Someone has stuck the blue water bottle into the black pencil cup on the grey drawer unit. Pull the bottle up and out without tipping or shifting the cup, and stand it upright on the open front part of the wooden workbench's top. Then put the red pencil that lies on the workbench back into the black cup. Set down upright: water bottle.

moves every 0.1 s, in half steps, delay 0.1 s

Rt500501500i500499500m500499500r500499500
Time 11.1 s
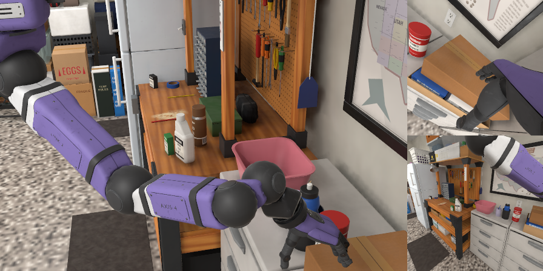C526 R553656426500600500598500521093t515490622i521603619m504605623r487605619l472601598e464622439

R502500516496500493500t500505500i500496501m500495500r500495500l500497502
R507502538488500481500
R510504566487500475500t500504500m500495500r500496500l500497502
R514504585491502476500t500502500m500498500
R519502596496502480500
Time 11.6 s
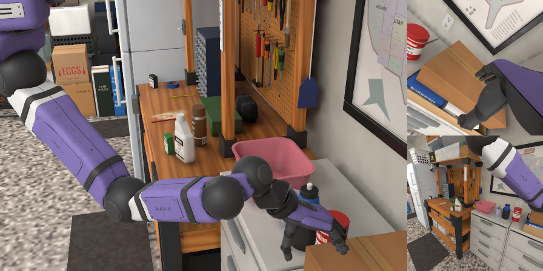C526 R556656438516598492597486520089t515496622i521600620m504599623r488600620l472598600e459637450

R520504600498500484500i500503499
R524502599501498487500t500506501i500501500m500498500
R522504600504498491500t500501500m500499500
R524502597504498493500t500499500i500498501
R524504599505496496500m500501500
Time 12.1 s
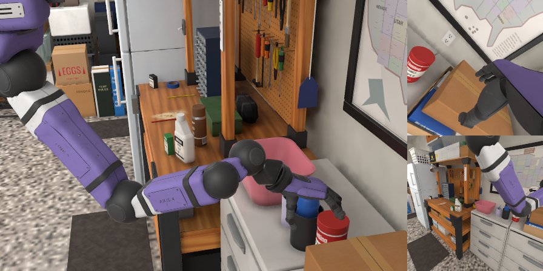C526 R563657465526596494595476521087t515498622i521601620m504598623r488600620l472598600e456647467

R524502599i500498501
R524502597504498499500
R522504600506496500500
R526502597504496501500
R526500599505498503500
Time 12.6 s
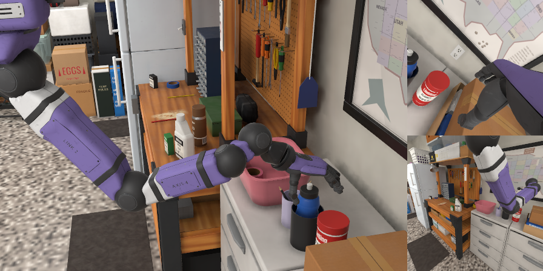C526 R570658492525597499594476523088t515496622i521599621m504599623r488600620l472598600e458648480

R524500599504498505500
R526502597502498508500
R526504599503498510500
R526502599503498512500
R526502597502498514500
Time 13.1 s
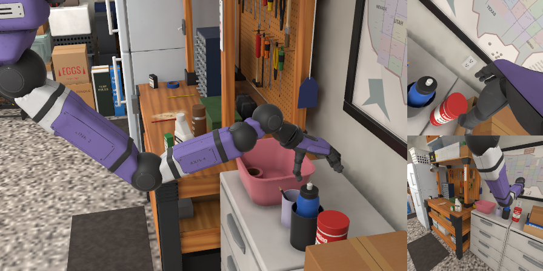C526 R577659519517599503596483524088t515496622i521599621m504599623r488600620l472598600e466641495

R523504587499498517500
R519506574497500518500
R515508554496500516500
R512510534498500513500
R506508515498500509500
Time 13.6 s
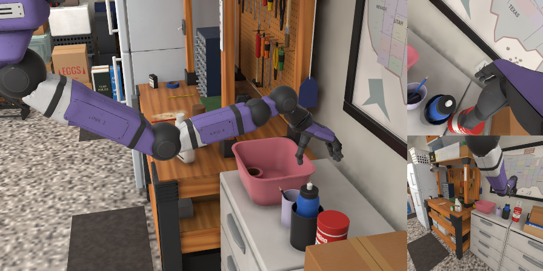C526 R581661537501600501597498525088t515496622i521599621m504599623r488600620l472598600e475626506

hold
hold
hold
R500506500
R500520500e501518502
R500536500e501534502
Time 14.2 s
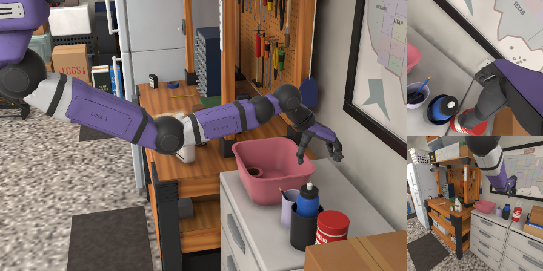C526 R581662538500600500597500525088t515496622i521599621m504599623r488600620l472598600e476627507

R498542501e501542502
R500536500e501540502
R500526500e501530502
Re501514502
hold
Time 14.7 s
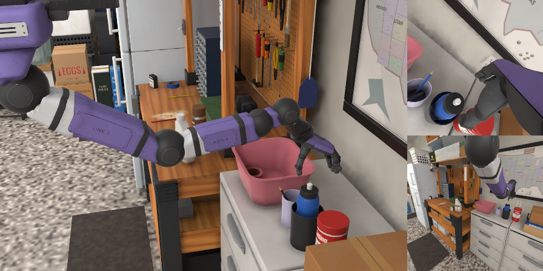C526 R581672538500600500597500525088t515496622i521599621m504599623r488600620l472598600e476635507

hold
hold
hold
R488516503t500505500i500495501m500495500r500496500l500496502
R477534507t500509500
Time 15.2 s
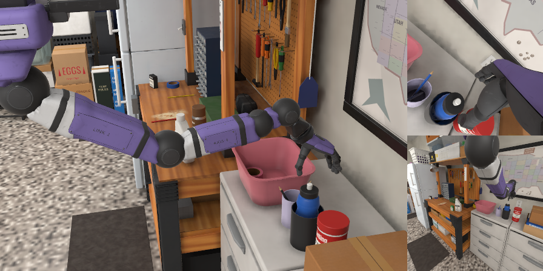C526 R580672538500600500597500525086t515497622i521597621m504598623r488599620l472597601e475636507

R475556507498498501500t500504500i500497501m500495500r500496500
R485564506t500503500i500497501m500495500r500496500l501496502
R493558504t500499500i500495501m500499500r500495500
R496546501t500507500i500491501m500499500
R500536500t500501500i500498501m500498500r500498500
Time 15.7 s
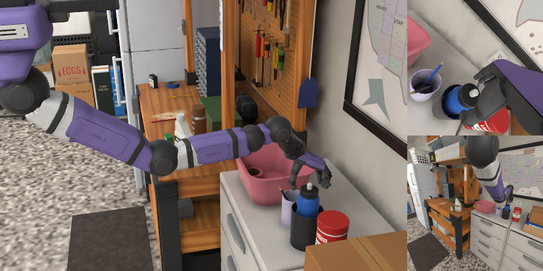C526 R577687539500600499597500526072t515503622i521589623m504593623r488591620l472591603e471642507

R500532500t500507500i500496501m500497500
R500518500t500499500i500503500m500498500
hold
R500500500
hold
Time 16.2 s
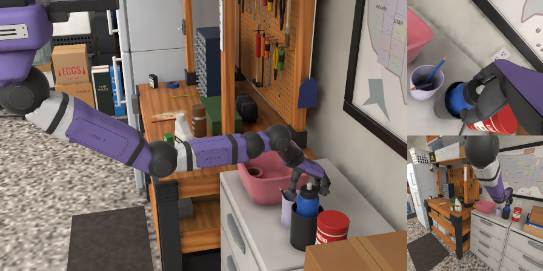C526 R576691539500600500597500526070t515505622i521590623m504590623r488591620l472591604e470643507

Rt500504499i500496500m500496500r500497500l500497501
Ri500495500m500495500r500496500l500496501
Rt500504500i500494500m500495500
Rt500503500i500494500m500495500r500496500
Ri500493500m500495500r500496500l500501500
Rt500502500i500493500m500495500r500496500l500502500
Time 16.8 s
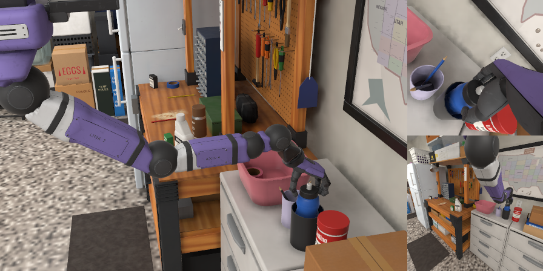C526 R576691539500600500597500526058t515510622i521582623m504584623r488586620l472587605e470643507

Rt500502500i500494500m500495500r500496500l500506498
Rt500503500i500495500m500495500r500496500
Rt500499500i500501500m500495500r500495500
Rt500501500i500499500m500499500r500494500l499500500
Rt501516498i500492500m500497499r500492500l500499500
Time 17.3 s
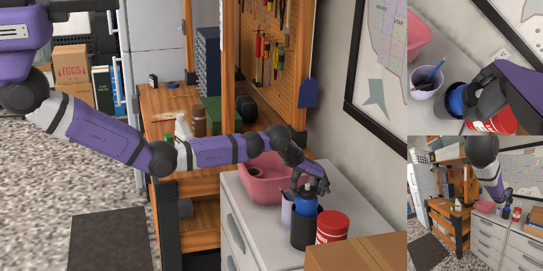C526 R576691539500600500597500526052t515511622i521577623m504578623r488580620l472593603e470643507

Rt502532492i499483498m500492498
R500498500t503541487i499478496m500488497l500501500
R500484500t503538487i499477495m500487496l500503499
R500464500502500499500t503539486i499474494m501484496r500497500
R500448500r500493498l500499500
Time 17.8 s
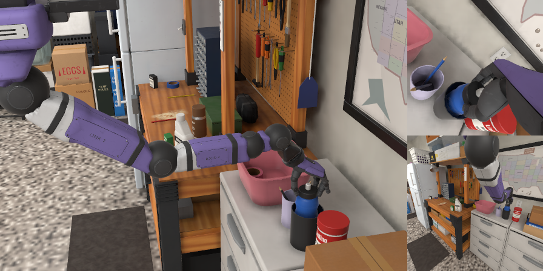C526 R576689539500600500597500526047t516516622i521577623m503579623r488573620l472594602e470643507

R500438500
R502420501
R502404499r501496499l500503499
R500396500
R498394501
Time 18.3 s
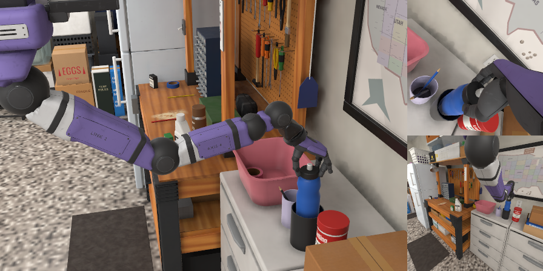C526 R577668539500600500597499526047t516515622i521576623m504578623r488571619l472594602e474638507

R497394503
R491396505t502539486l500498501
R471404515500496500500
R451416524498494501500
R429442535499490502500l500498501
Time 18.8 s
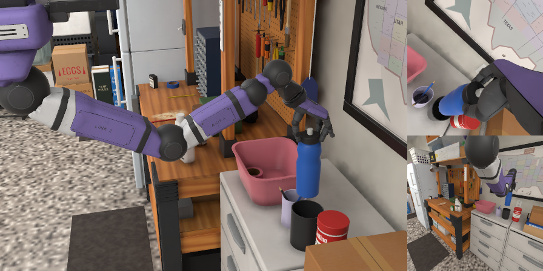C526 R572640541501600501596499528047t516515622i521576623m504578623r488571619l472594602e477632510

R416466541501488502500
R406488550501486502500
R408496549500486500500t501539485l500498501
R408502556501486502500
R411504561499484502500
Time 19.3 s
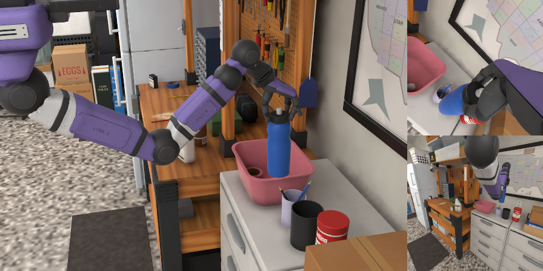C526 R549633553501600501592499538047t516515622i521576623m504578623r488571619l472591603e468641517

R417502567499482502500l500498501
R423502574501482502500
R430502582501480502500
R435502585500480500500r500496500l500498501
R437500585500480500500
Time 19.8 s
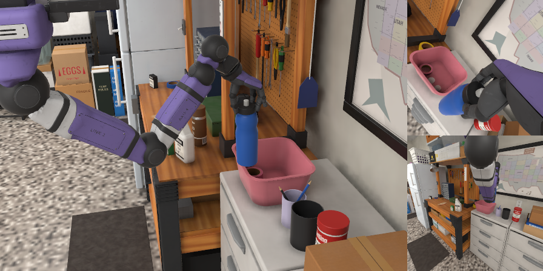C526 R528634573500600500584500554047t516515622i521576623m504578623r488572619l472589604e459645527

R434500583501480502500
R434498581501480502500r500494499l501498501
R431500578500480500500
R434500573500482500500
R438500566500484500500m501484496r501494499l500498501
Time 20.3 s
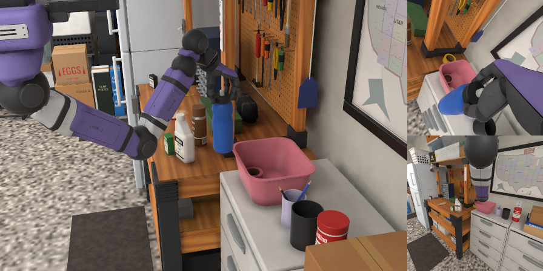C526 R509634595500600500573500568046t515516622i521576623m504578623r487571620l472586605e451645537

R452498551502486499500
R466500535502490499500
R484500517t501539486l500498501
hold
R500500500501500502500
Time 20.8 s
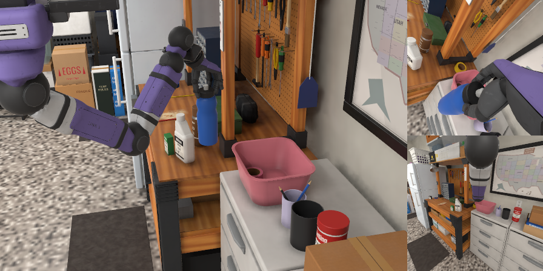C526 R500634606500600500567500575047t515515622i521576623m504578623r487571620l472583606e447645541

Rt501539485r501495499l500498500
hold
hold
Rr500494499l500490502 B500504500
B500510500
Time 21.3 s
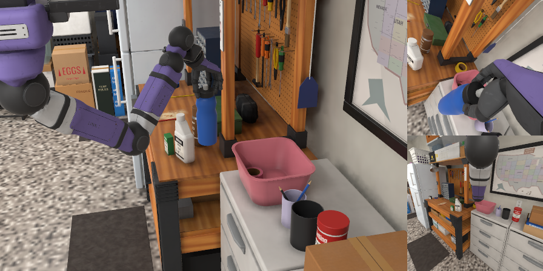C526 R500634606500600500567500575047t515515622i521576623m504578623r488571620l472581606e447645542

B500518500
R500498500 B500525499
Rr501495499l500501500 B500532499
B500539499
B500545499
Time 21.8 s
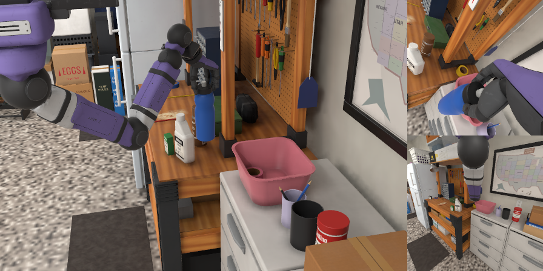C526 R497634618500600500567500574047t515515622i521576623m504578623r487571620l472572608e444645556

B500550499
B500555499
B500560499
B499563499
B499566499
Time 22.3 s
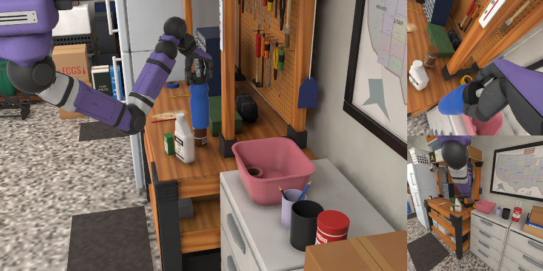C526 R492634646500600500567500574047t515515622i521576623m504578623r487572620l472573608e438645586

B500569499
B500571499
B499572499
B499571499
B500571498
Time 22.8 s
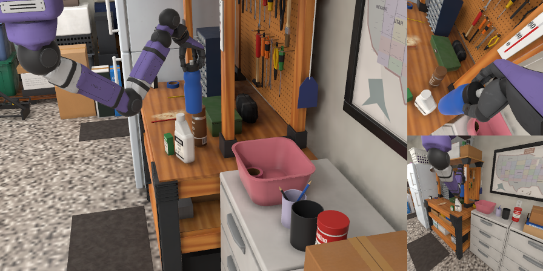C526 R484634684500600500567500574047t515515622i521576623m504578623r487572620l472573608e430645624

B500570498
B499568499
B498564499
B499560499
B500557499
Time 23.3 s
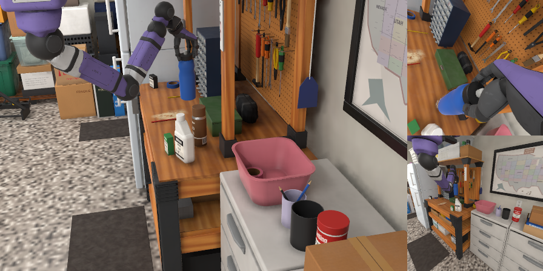C526 R477634719500600500568500574047t515515622i521576623m504578623r487572620l472573608e423645659

B499552499
B499547499
B499540499
B499534499
B500527500
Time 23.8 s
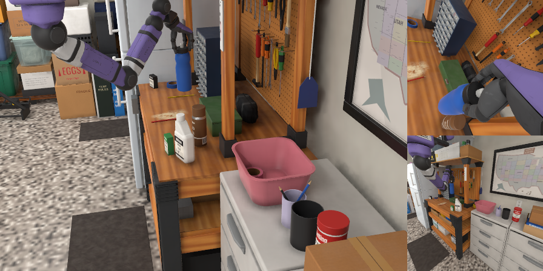C526 R472634744500600500568500573047t515515622i521576623m504578623r487572620l472573608e418644682

B500521500
B500514500
hold
hold
hold
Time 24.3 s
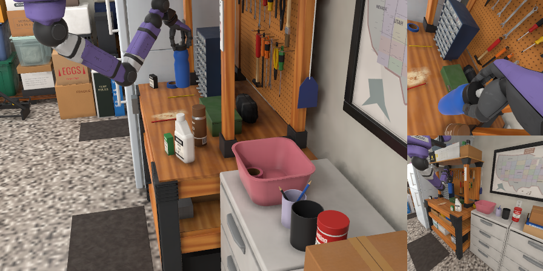C526 R471634752500600500568500573047t515515622i521576623m504578623r487572620l472573608e417644689

hold
hold
R498520501
R498542501
R496564499
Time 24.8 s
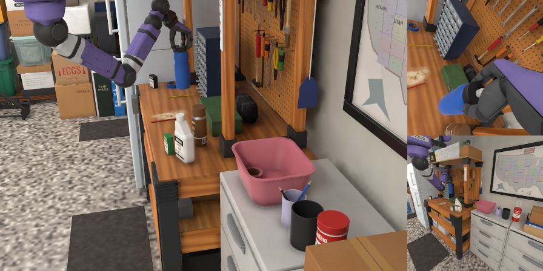C526 R470638752500600500568500573047t515515622i521576623m504578623r487572620l472573608e415647687

R496578499499498498500
R494594500
R496598501
R496600501
R496598499
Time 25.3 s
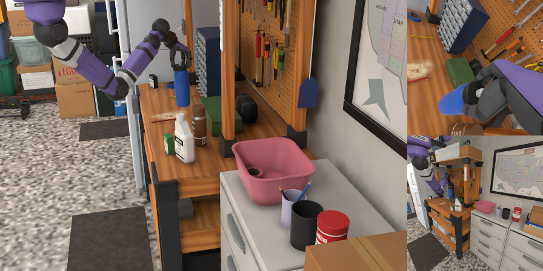C526 R469663752500600500567500574047t515515622i521576623m504578623r487572620l472573608e407659678

R498598499
R500598500
R500590500
R498578501
R500558500
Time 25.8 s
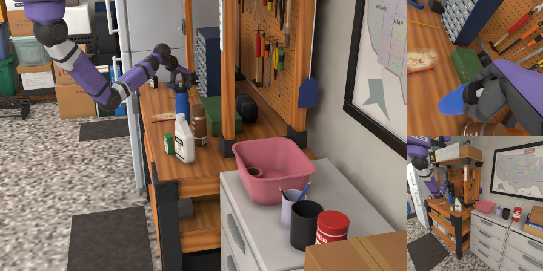C526 R469688752500600500567500574047t515515622i521576623m504578623r487572620l472573608e400665671

R500542500
R502528499
R500522500
R500520500
R500518500
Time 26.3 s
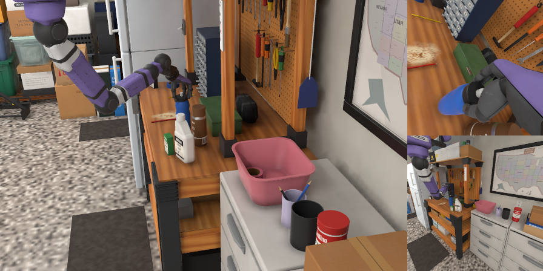C526 R469697752500600500567500574047t515515622i521576623m504578623r487572620l472573608e398667669

R500510500t503539485r501494499
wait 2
Rt500521495i499487498m501492498r500497499
Rt499500500i499500500m500501500r499500500
Rt500498500i500501500m500502500r500502500l500502500
Rt500497500i500502500m500502500r500503500l500503500
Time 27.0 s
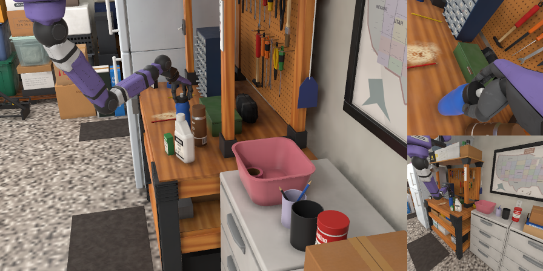C526 R469697752500600500567500574050t515514623i521578623m504580623r487573620l472573608e398667669

Rt500497499i500503500m500503500r501504500l500505499
Rt500492499i500507500m500507500r500511500l500509498
Rt500491500i500511500m500511500r500515500l500511498
Rt500494500
Rt500499500m500503499l500508498
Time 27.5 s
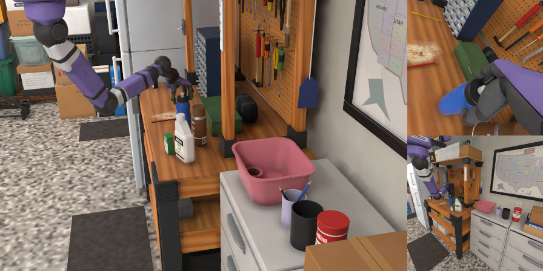C526 R469698752500600500567500574070t515504622i522589623m504591623r487588620l472585606e398667669

Rm500498500r500502499
R500488500
R500468500t500501500
R500440500501500502500
R498416499i499499500
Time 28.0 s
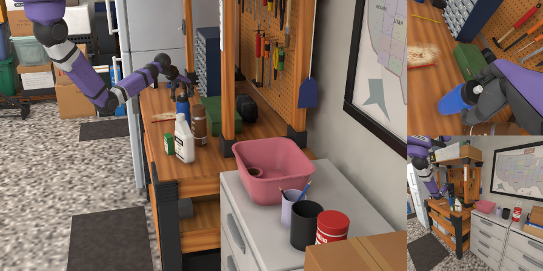C526 R468691752500600500567500574069t515506622i522590623m504589623r487590619l472590604e400666670

R487412483
R463428459498500501500
R442452435
R432468424
R431480420
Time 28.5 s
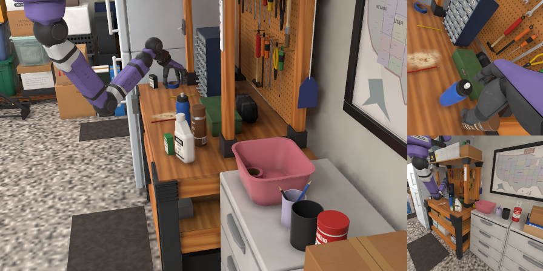C526 R458674739500600500568500574068t515506622i521589623m504589623r487590619l472590604e395669666

R435486425
R446488436
R462490453
R475494472
hold
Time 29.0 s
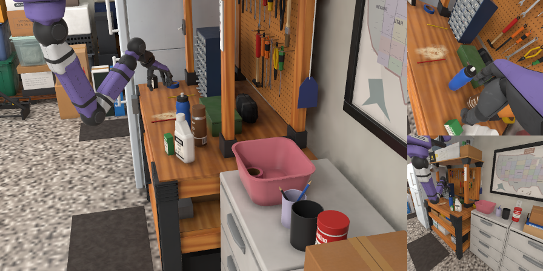C526 R445671725500600500568500574068t515506622i521589623m504589623r487590619l472590604e387674656

R498500499500502500500
hold
hold
hold
B500500499
B500503497
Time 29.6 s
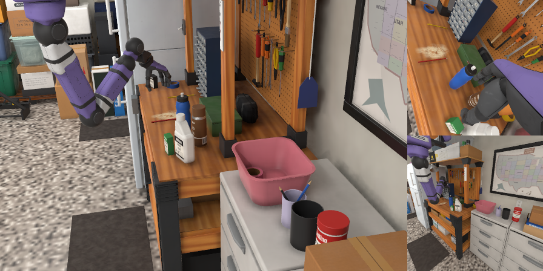C526 R445671724500600500568500573068t515506622i521589623m504589623r487590619l472590604e387674656

B499506493
B499510489
B500513486
B500517482
B499520479
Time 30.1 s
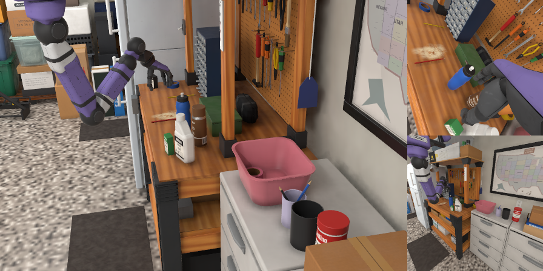C526 R447671726500600500571500570068t515506622i521589623m504589623r487590619l472590604e386674661

R500500500 B498524475
B498528472
B497531469
B495534466
B494538463
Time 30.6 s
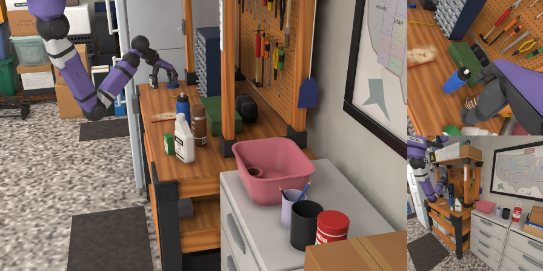C526 R453671732500600500579500562068t515506622i521589623m504589623r487590619l472590604e385674674

B493542460
B491545457
B488548454
B486551452
R500500500 B483554450
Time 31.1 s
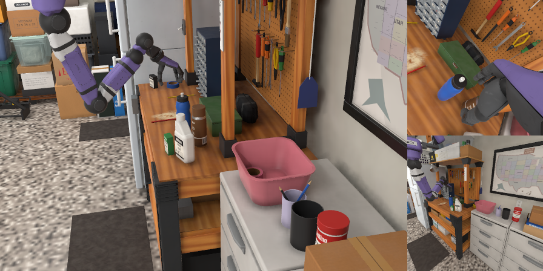C526 R459671742500600500588500548068t515506622i521589623m504589623r487590619l472590604e382674695

B480556448
B477559447
B473560445
B469561443
B466561442
